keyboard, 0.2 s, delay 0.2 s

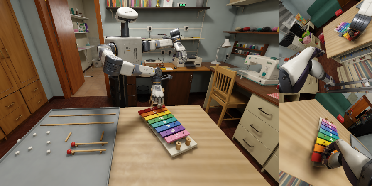R 133 466 738, 0 100 0, 7 0 -100, 6, tips 14 35 124, 24 56 126, 6 57 125, -10 43 56, -22 42 51. L 300 224 1013, 0 100 0, -26 0 96, 96, tips 15 12 123, 21 -106 124, 4 -106 125, -13 -107 122, -28 -104 102. Base. Camera 533, 0 45 89, 100 1 0

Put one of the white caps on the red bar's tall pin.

R> z10 thumb 0 -5 0 index 0 5 0 middle 0 5 0
